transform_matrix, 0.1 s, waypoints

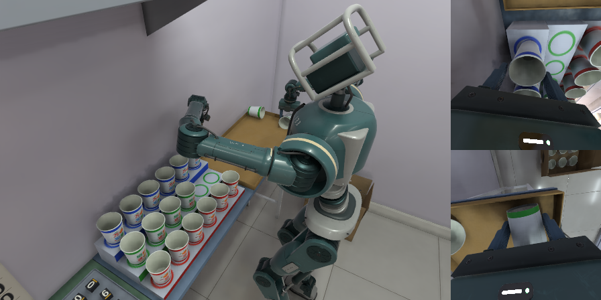R 331 -549 884, -1 -2 -100, -99 -11 1, 64. L 523 114 1018, 7 24 -97, -97 25 -1, 73. Base. Camera -64 815 1703, 41 -69 -60, -86 -51 -1
right matrix: 0.106 -0.994 -0.007 0.331 -0.994 -0.106 -0.021 -0.549 0.020 0.009 -1.000 0.884; gripper: 0.064
left matrix: -0.236 -0.969 0.074 0.523 -0.940 0.247 0.237 0.114 -0.248 -0.013 -0.969 1.018; gripper: 0.073
base: 0.000 0.000 0.000

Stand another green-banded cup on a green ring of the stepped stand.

right matrix: 0.106 -0.994 -0.005 0.331 -0.994 -0.106 -0.021 -0.549 0.021 0.007 -1.000 0.885; gripper: 0.049
left matrix: -0.235 -0.969 0.074 0.522 -0.940 0.246 0.236 0.113 -0.247 -0.014 -0.969 1.018; gripper: 0.082
